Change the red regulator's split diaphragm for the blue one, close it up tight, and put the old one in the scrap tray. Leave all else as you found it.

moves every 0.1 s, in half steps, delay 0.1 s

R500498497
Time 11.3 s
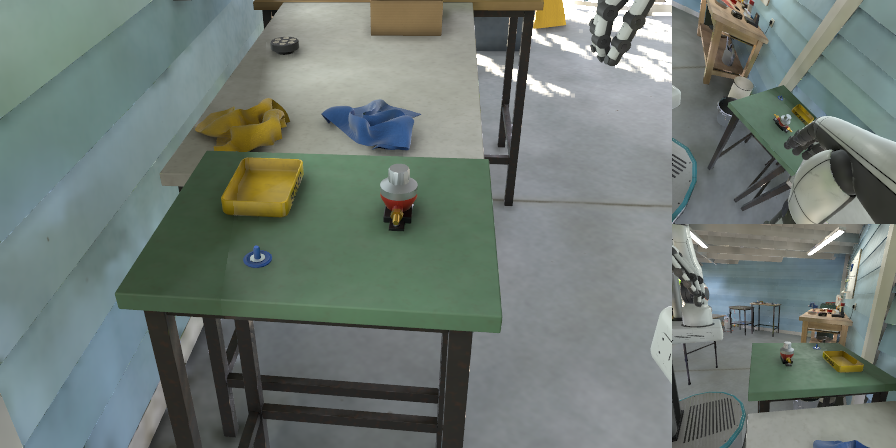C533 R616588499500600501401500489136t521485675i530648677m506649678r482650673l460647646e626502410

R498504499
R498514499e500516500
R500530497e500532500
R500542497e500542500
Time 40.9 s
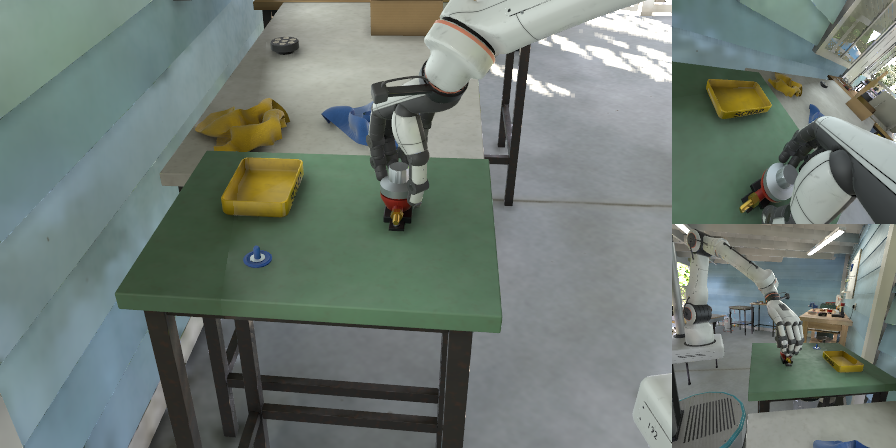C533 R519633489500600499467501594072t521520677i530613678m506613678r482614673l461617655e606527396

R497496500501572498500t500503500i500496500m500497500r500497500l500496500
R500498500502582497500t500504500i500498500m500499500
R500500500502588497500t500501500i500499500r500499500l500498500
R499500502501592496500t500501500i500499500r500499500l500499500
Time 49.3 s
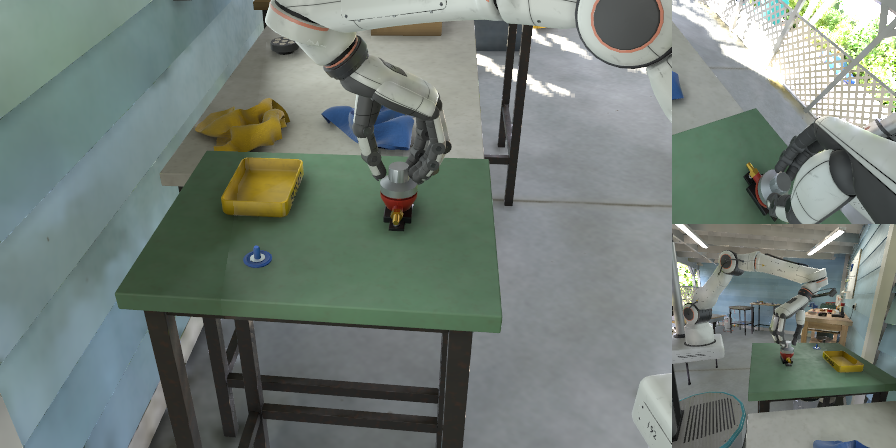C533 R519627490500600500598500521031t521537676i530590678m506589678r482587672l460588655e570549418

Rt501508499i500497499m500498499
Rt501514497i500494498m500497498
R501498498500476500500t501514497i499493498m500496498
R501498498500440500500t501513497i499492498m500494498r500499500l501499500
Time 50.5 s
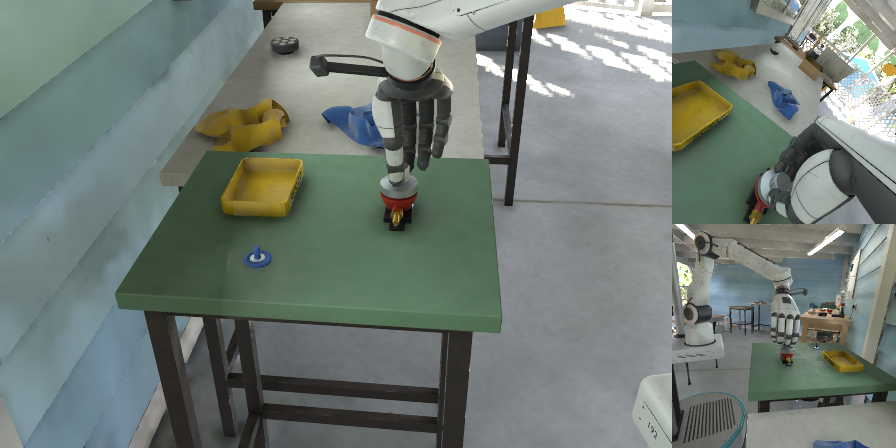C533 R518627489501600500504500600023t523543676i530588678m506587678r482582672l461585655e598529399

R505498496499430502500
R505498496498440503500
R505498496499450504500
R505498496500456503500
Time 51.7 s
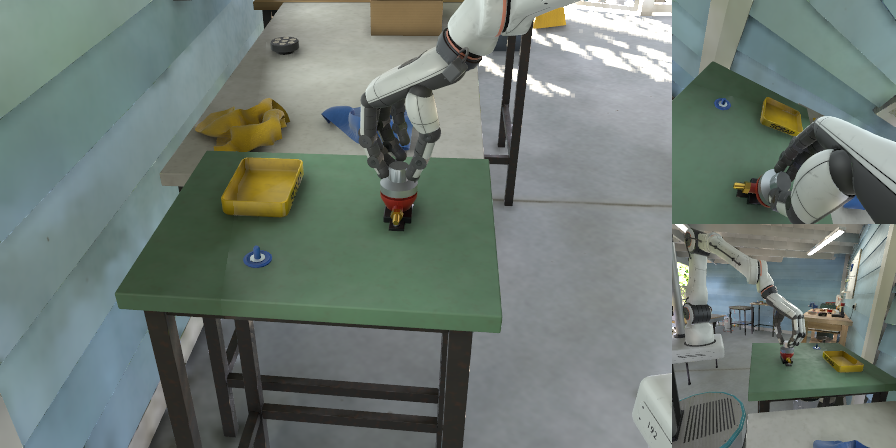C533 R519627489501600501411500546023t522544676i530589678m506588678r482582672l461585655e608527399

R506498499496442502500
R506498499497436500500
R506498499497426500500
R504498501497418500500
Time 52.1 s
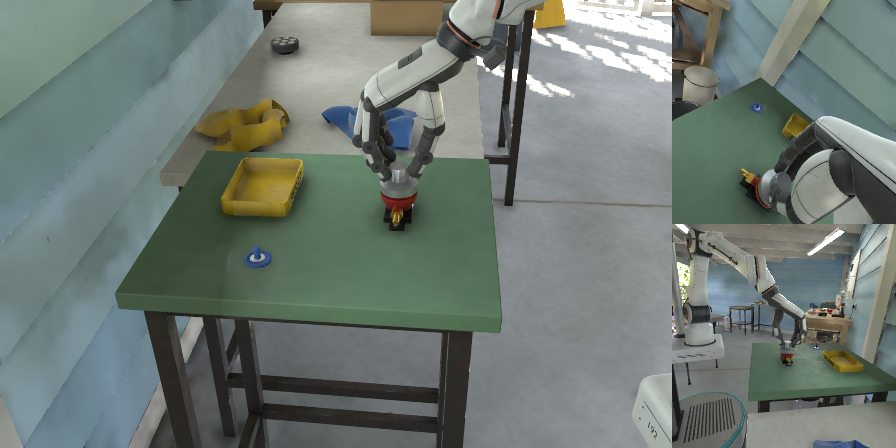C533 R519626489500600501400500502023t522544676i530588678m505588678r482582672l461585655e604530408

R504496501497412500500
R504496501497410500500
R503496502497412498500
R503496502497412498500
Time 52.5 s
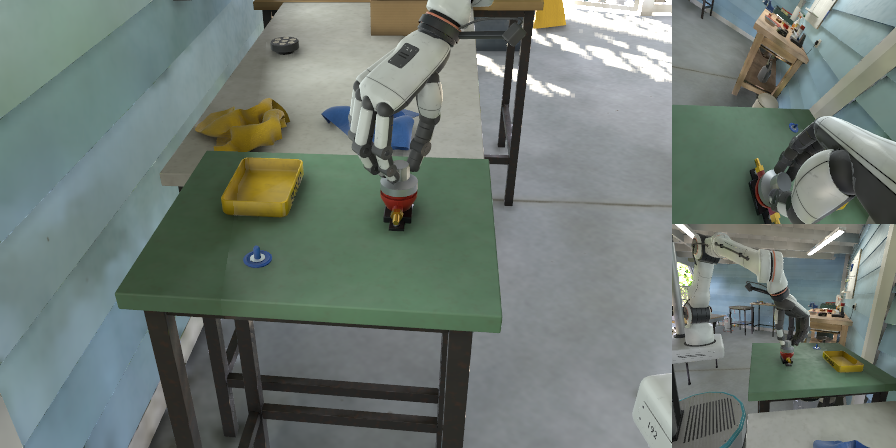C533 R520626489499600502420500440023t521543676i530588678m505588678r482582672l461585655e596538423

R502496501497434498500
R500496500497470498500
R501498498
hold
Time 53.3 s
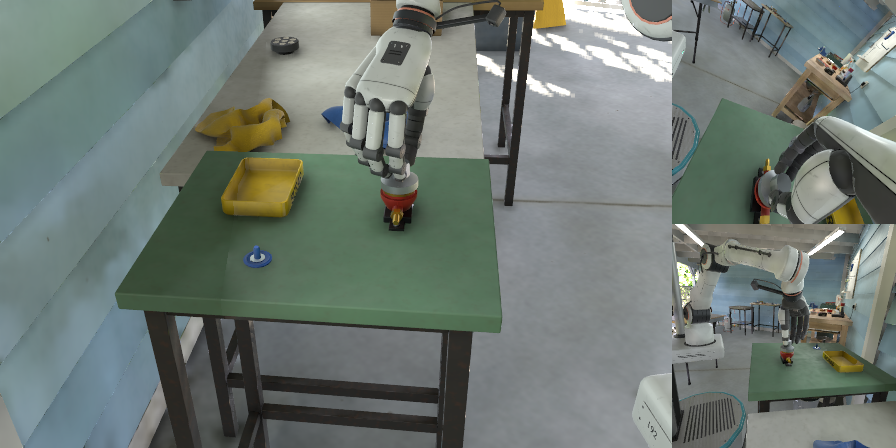C533 R520625489500600500448500415024t521542676i530587678m506587678r482582672l461585655e588549434

R500446493500504500500
R495450477500512500500t501510498
R485468452500524500500t501512497i499494498
R477492429500536500500t502513497i499493498m500495498
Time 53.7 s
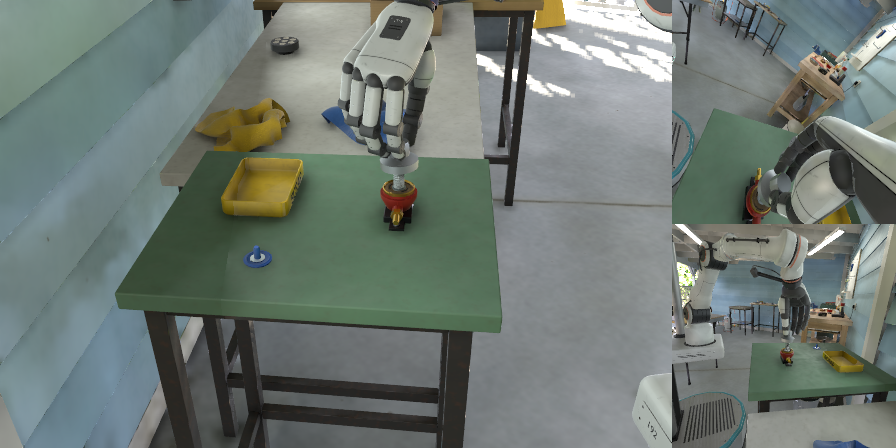C533 R519615486500600500443500418024t521542676i530587677m506587678r482582672l461585655e589546431

R473510417500546500500
R473524417500554500500
R474536423502556501500
R478548430502554501500
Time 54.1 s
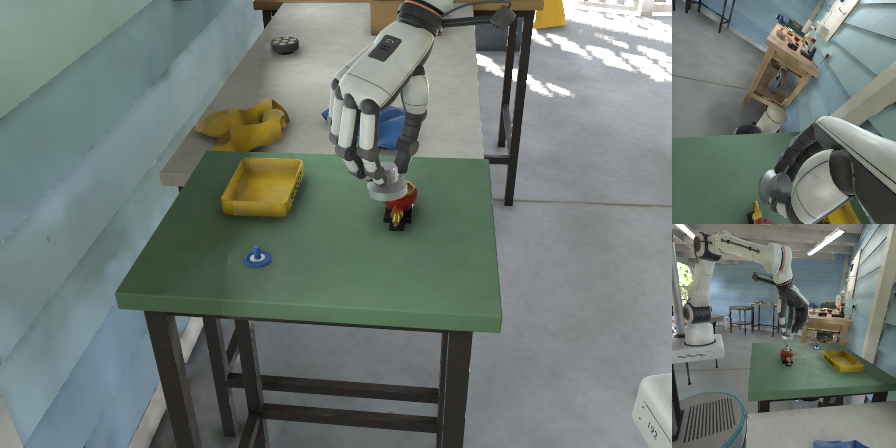C533 R513618470501600500417501444023t521543676i530587678m505587678r482582672l461585655e596534415

R484560440500550503500
R490564456502540504500
R494560474503528502500
R498550489502516501500
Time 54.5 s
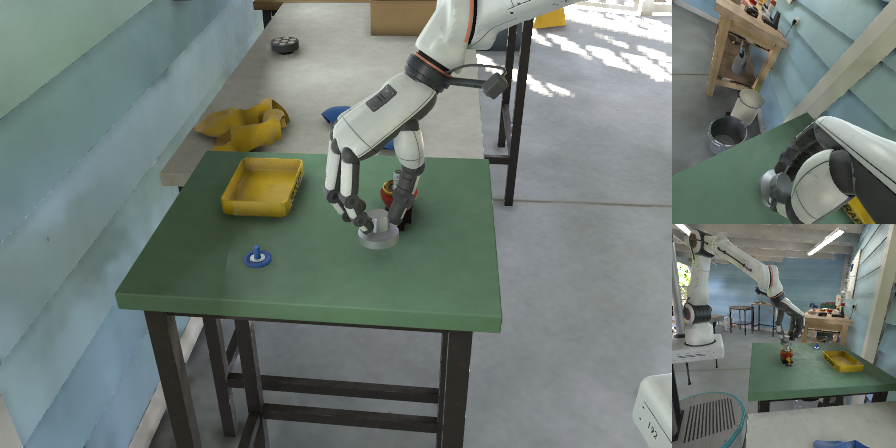C533 R509631459501600500403501474023t522543676i530587678m505587678r482582672l461585655e603529402

R501534496500506503500
R501520498
Rt500510497i499494498
Rt500508499i499495499m501496499
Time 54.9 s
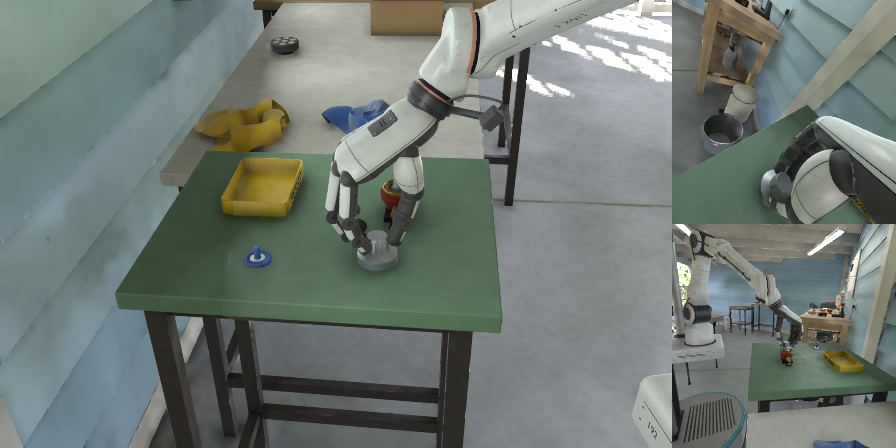C533 R509638458500600500402500479023t522543676i530587678m505587678r482582672l461585655e603529402

Rt500508498
hold
hold
hold
R500502500
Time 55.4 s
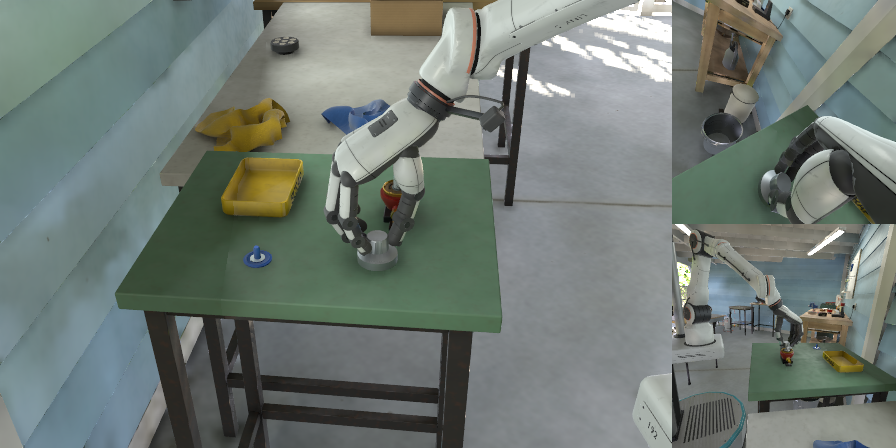C533 R509638458500600500402500479024t522542676i529588678m506587678r482582672l461585655e603529402

hold
Rt500510498i500494498
Rt500511497i500493498m500496498
Rt501513497m500495498
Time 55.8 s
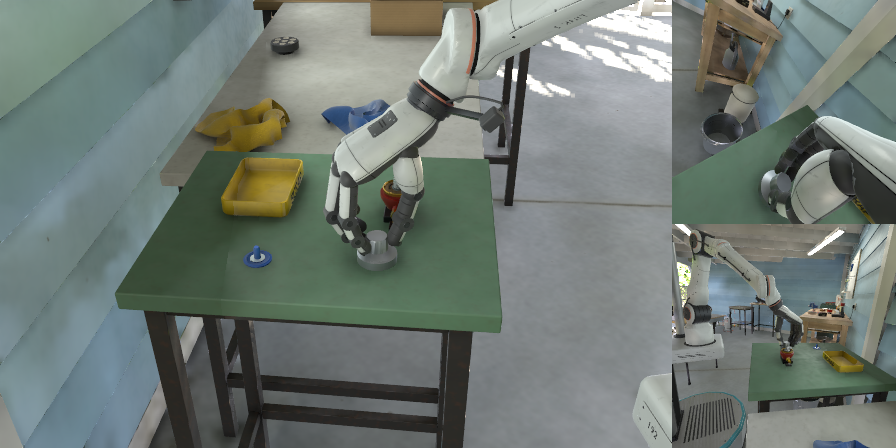C533 R509638458500600500402500479024t521542676i530587678m506587678r482582672l461585655e602529402

Rt501510498i500495499m500496499
Rt500503500i500498500m500499500
Rt500499500i500501500m500501500r500501500
Rt500498500m500501500r500502500l500502500
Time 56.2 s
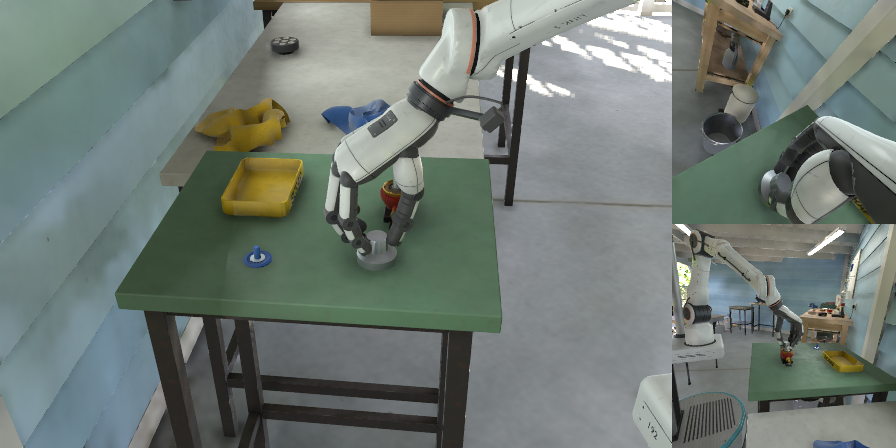C533 R509638458500600500402500479024t521542676i530588678m506587678r482582672l461585655e602529402

Rt500498500i500502500m500502500r500503500l500503500
Rt500498500i500503500m500502500r500503500l500503500
hold
Rm500502500l500502500
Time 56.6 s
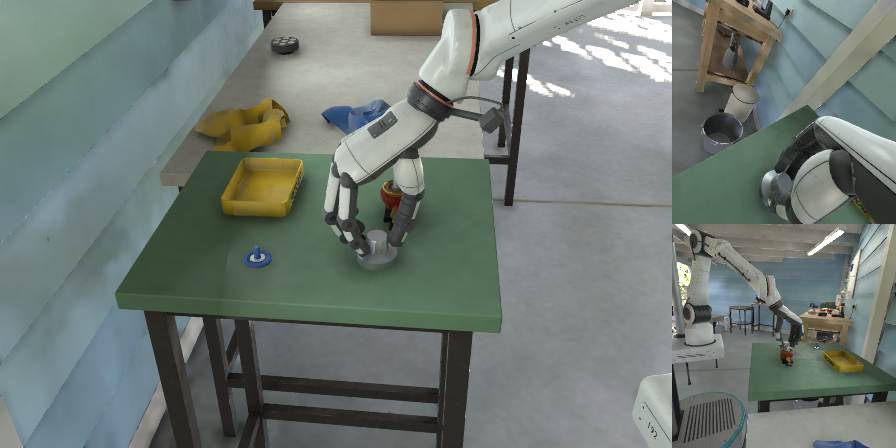C533 R509638458500600500402500479030t521539676i530590678m506590679r482585672l461588655e602529402

R501496498i500502500m500504500r500508500l500508500
R500482500t500495500i500507500m500508499r500513500l500512500
R502466501500502500500t500502500i500501500m500501499r500505500l500505500
R506450512500512500500m500498500
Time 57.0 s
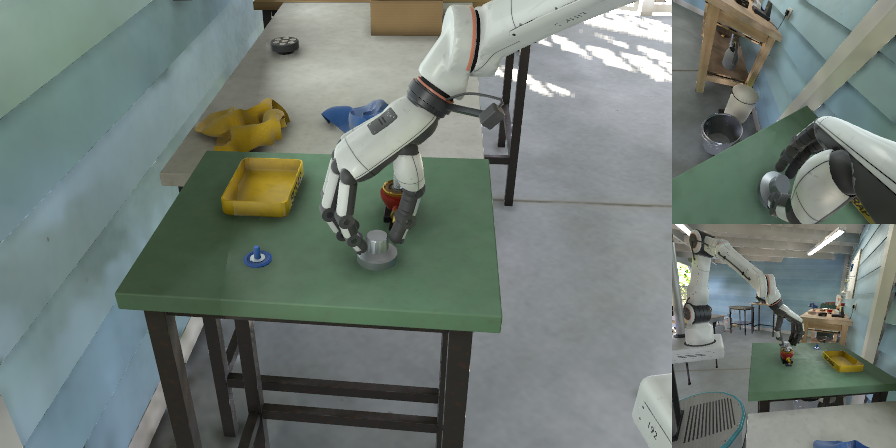C533 R509636458500600500402500479037t521537676i530595678m506596678r482595672l461598655e603529402

R510446524502526501500r500497500
R515450540500542503500i500498500
R520462551500552503500
R523472558503556502500
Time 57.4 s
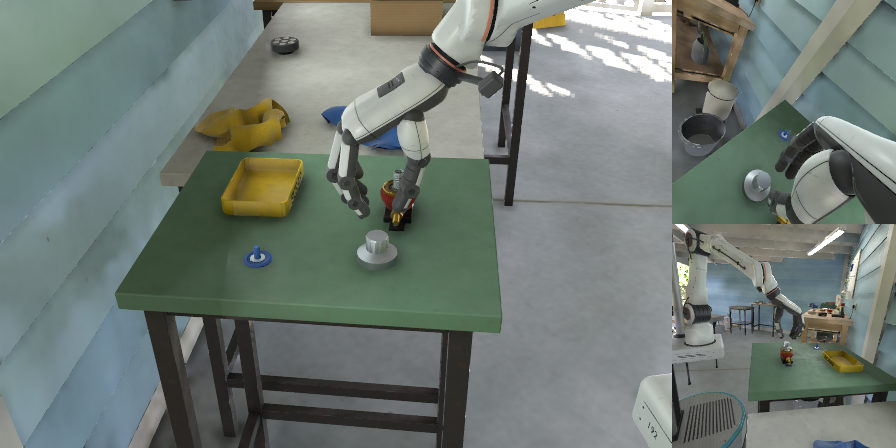C533 R511626465499600500400499502030t521541676i530592678m506592678r482593672l461596655e608527397

R522476555503556502500
R520480554503558502500
R519484556503558502500
R520486558503554502500
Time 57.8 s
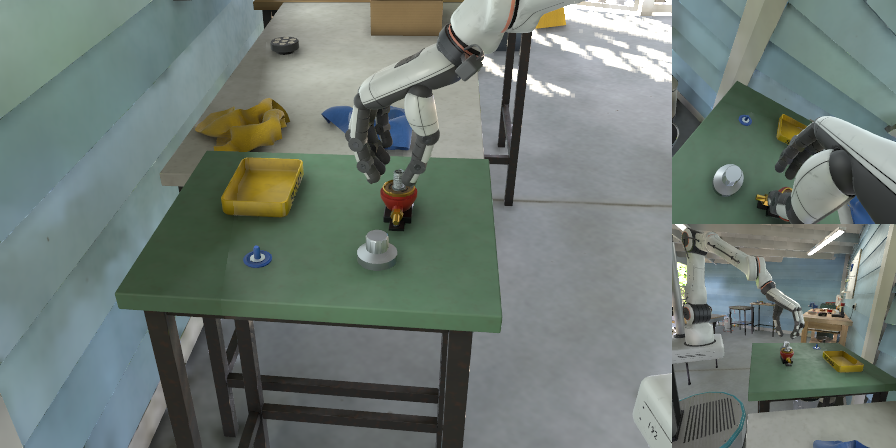C533 R516621477497600501410497544030t521541676i530592678m506592678r482593672l461596655e612526392

R521488560504548501500
R518496550504536501500
R513504534504522501500
R507506517504510498500
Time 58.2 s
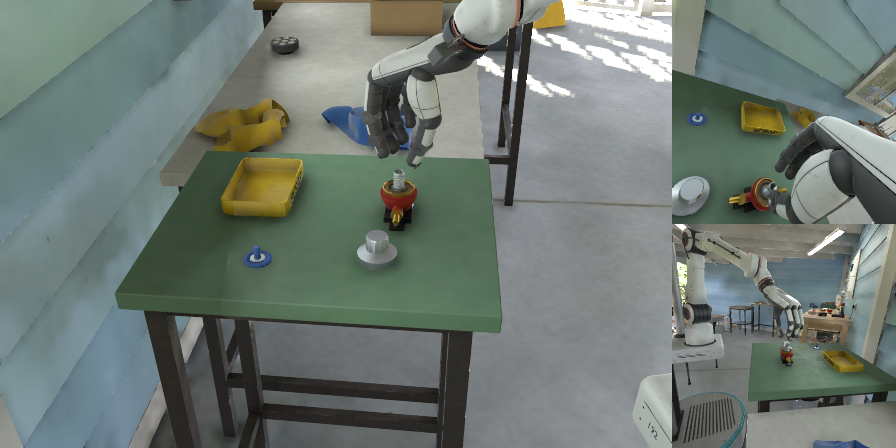C533 R520619489495600503429495570030t521541676i530592678m506592678r482593672l461596655e613526392

hold
hold
hold
R501512498500500500500
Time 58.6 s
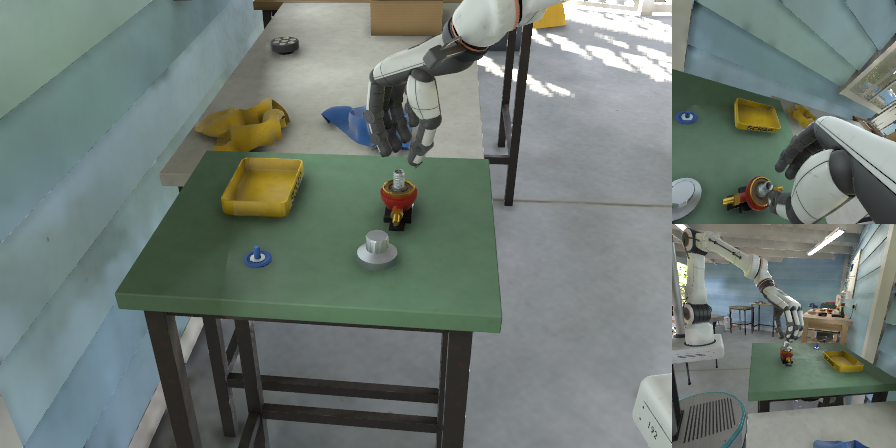C533 R520620490496600504431494572030t521541676i530592678m506592678r482593672l461596655e612526392

R500524497
R500530497
R500524500t500502500i500497500m500497500r500498500l500497500
R501520498t500504500i500495500m500494500r500496500l500495500
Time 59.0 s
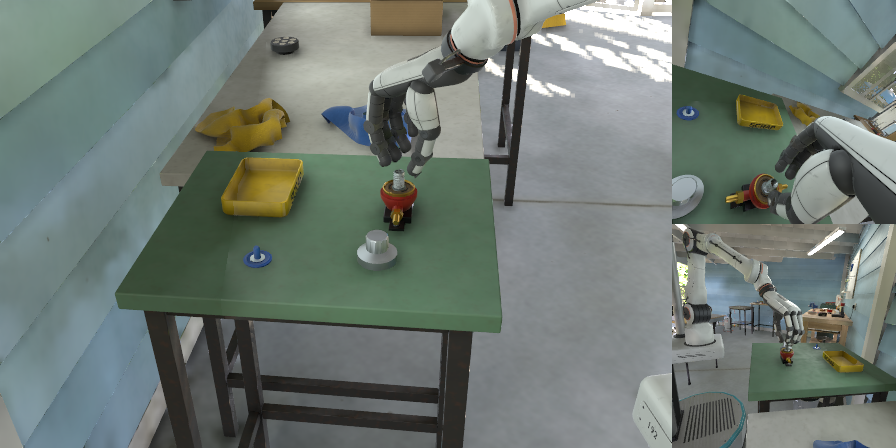C533 R520625490496600504431495572030t521541676i530592678m506592678r482593672l461596655e611526393

R501516498l500495500
R501512498t500504500r500497500
R500510500t500503499i500498499m500499499
Rt500501500i500499500
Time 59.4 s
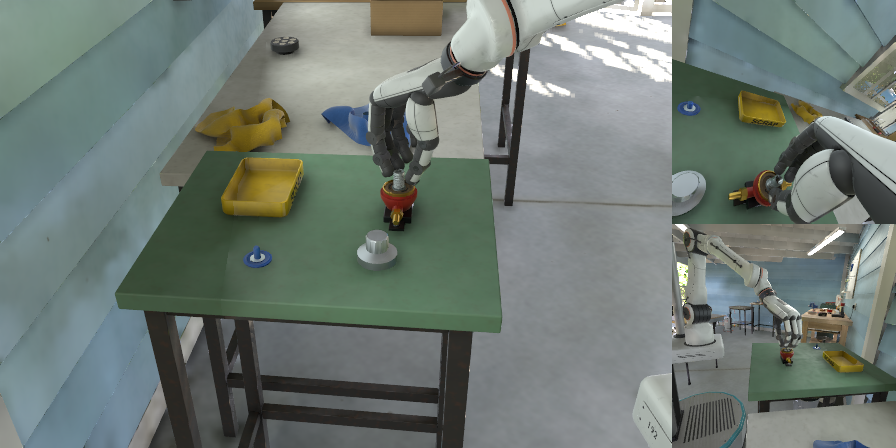C533 R520628490496600504431495572020t521545676i530587678m506586678r482588672l461591655e610526395

hold
Rt500500501i500499501m500498501r500498500l500497500
Rt500503500i500495500m500496500r500496500l500495500
Rt500504500i500494500m500496500l500495500
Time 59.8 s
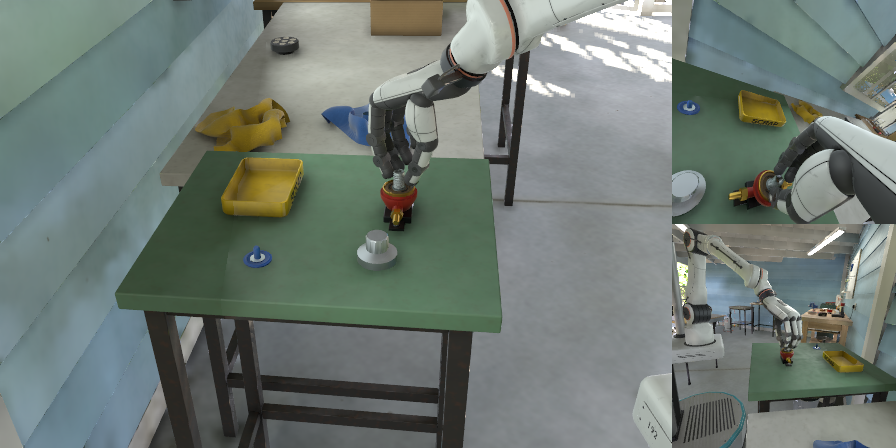C533 R520629490496600504431495572018t521546677i530586678m506585678r482587672l461589655e610526395

Rt500505500i500494500m500495500r500496500l500495500
Rt500499500i500499499m500496500r500496500l500495500
Rt500499500m500495500r500496500l500495500
R501500498m500495500r500496500l500495500
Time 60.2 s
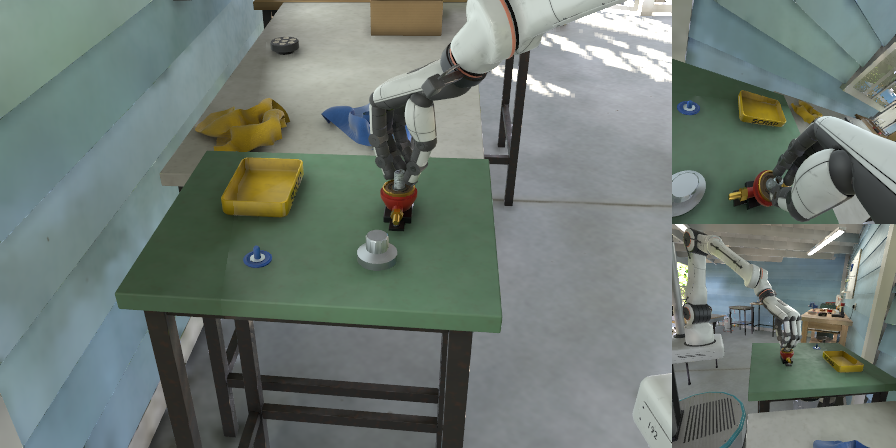C533 R520629490496600504431494572012t521547677i530582678m506579678r482582672l461582655e610526395

Rm500495500r500496500l500495500
Rt501504499m500501500r500495500l500498500
Rt501506499m500502500
Ri499499500
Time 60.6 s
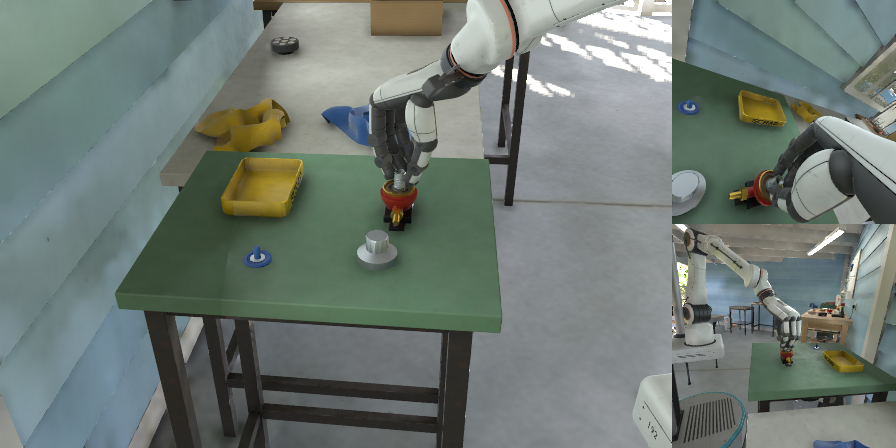C533 R520629490496600504431495572010t521548677i530583678m506576678r482576672l461577655e610526395

Ri499497499m500499499
Rr500499500
Rt500503499i500495499m500499500l500499500
hold
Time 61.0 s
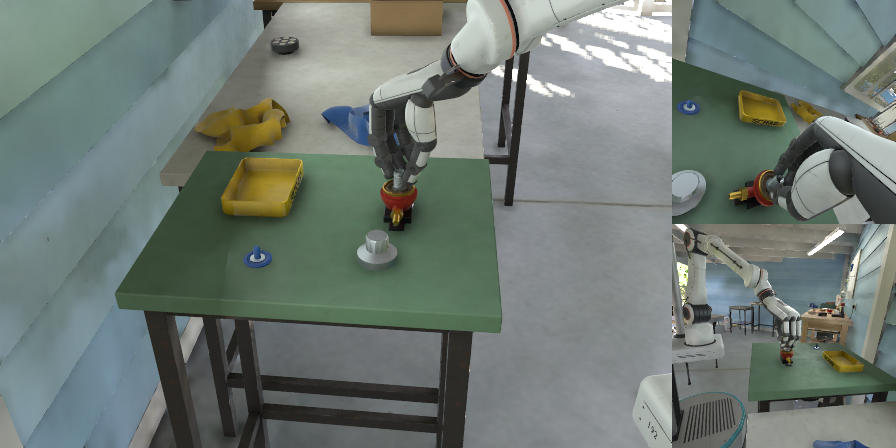C533 R520629490496600504431495572009t521550677i530583678m506576677r482575672l461578655e610526395

R501496498
R501480498
R498464499
R490458497
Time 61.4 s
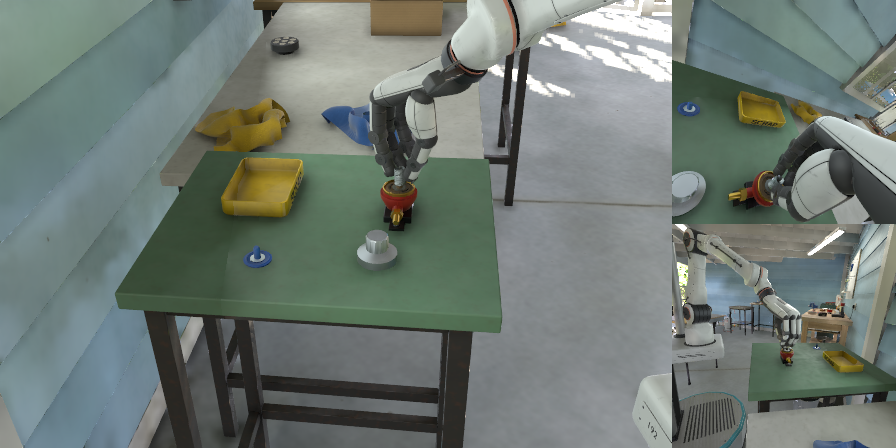C533 R520626490496600504431494572009t520549676i530582678m506576678r482574672l461577655e610526394

R476466493500498500500
R446494483500494500500
R420524477500490500500
R414550476500486500500
